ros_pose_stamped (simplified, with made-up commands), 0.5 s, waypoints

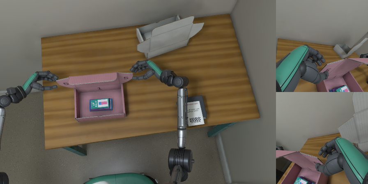R 639 -179 986, -9 90 -42, 100 9 -1, 24, tips 15 27 125, 21 66 126, 4 67 125, -13 67 122, -28 70 109. L 634 184 985, -7 -91 -42, -100 8 0, 25, tips 15 -27 125, 21 -68 126, 4 -66 126, -13 -67 122, -27 -70 109. Base. Camera 179 -152 2111, 31 -3 -95, -10 -99 0
right_pose: {position: {x: 0.6391, y: -0.1787, z: 0.9863}, orientation: {x: -0.571, y: -0.620, z: -0.359, w: 0.401}}
right_gripper: {position: 0.0239}
right_thumb: {thumb_x: 0.0149, thumb_y: 0.0274, thumb_z: 0.1245}
right_index: {index_x: 0.0211, index_y: 0.0657, index_z: 0.1257}
right_middle: {middle_x: 0.0039, middle_y: 0.0670, middle_z: 0.1253}
right_ring: {ring_x: -0.0125, ring_y: 0.0674, ring_z: 0.1217}
right_little: {little_x: -0.0276, little_y: 0.0696, little_z: 0.1094}
left_pose: {position: {x: 0.6344, y: 0.1836, z: 0.9852}, orientation: {x: 0.571, y: -0.618, z: 0.369, w: 0.395}}
left_gripper: {position: 0.0250}
left_thumb: {thumb_x: 0.0151, thumb_y: -0.0271, thumb_z: 0.1247}
left_index: {index_x: 0.0208, index_y: -0.0682, index_z: 0.1260}
left_middle: {middle_x: 0.0044, middle_y: -0.0660, middle_z: 0.1257}
left_ring: {ring_x: -0.0125, ring_y: -0.0670, ring_z: 0.1218}
left_little: {little_x: -0.0274, little_y: -0.0696, little_z: 0.1093}
base: {forward: 0.0000, left: 0.0000, turn_left: 0.000}

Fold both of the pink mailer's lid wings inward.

right_pose: {position: {x: 0.6377, y: -0.1586, z: 0.9836}, orientation: {x: -0.570, y: -0.620, z: -0.359, w: 0.402}}
right_gripper: {position: 0.0226}
right_thumb: {thumb_x: 0.0149, thumb_y: 0.0284, thumb_z: 0.1245}
right_index: {index_x: 0.0211, index_y: 0.0658, index_z: 0.1247}
right_middle: {middle_x: 0.0039, middle_y: 0.0660, middle_z: 0.1253}
right_ring: {ring_x: -0.0126, ring_y: 0.0663, ring_z: 0.1217}
right_little: {little_x: -0.0275, little_y: 0.0692, little_z: 0.1094}
left_pose: {position: {x: 0.6347, y: 0.1607, z: 0.9835}, orientation: {x: 0.571, y: -0.617, z: 0.370, w: 0.395}}
left_gripper: {position: 0.0225}
left_thumb: {thumb_x: 0.0151, thumb_y: -0.0281, thumb_z: 0.1247}
left_index: {index_x: 0.0208, index_y: -0.0665, index_z: 0.1254}
left_middle: {middle_x: 0.0044, middle_y: -0.0662, middle_z: 0.1250}
left_ring: {ring_x: -0.0126, ring_y: -0.0666, ring_z: 0.1218}
left_little: {little_x: -0.0273, little_y: -0.0692, little_z: 0.1093}
